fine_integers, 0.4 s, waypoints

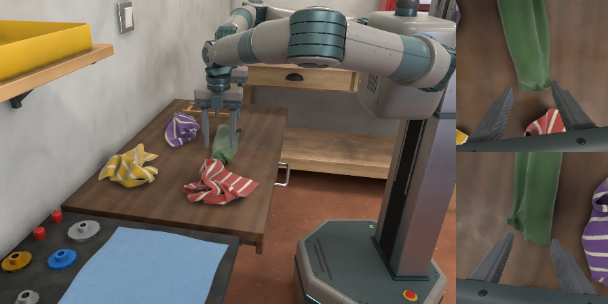R 586 -41 872, 0 0 -100, 99 -13 0, 62. L 612 194 871, 0 0 -100, -99 13 0, 63. Base. Camera 594 1177 1333, -1 -89 -45, -100 1 1
58608,-4141,87177,-23569,-20772,28,6185,61175,19355,87069,20727,-23542,6,6269,0,0,0

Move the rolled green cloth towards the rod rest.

58786,-3877,85404,-23562,-20779,31,6185,61172,19219,85376,20690,-23559,2,6269,0,0,0
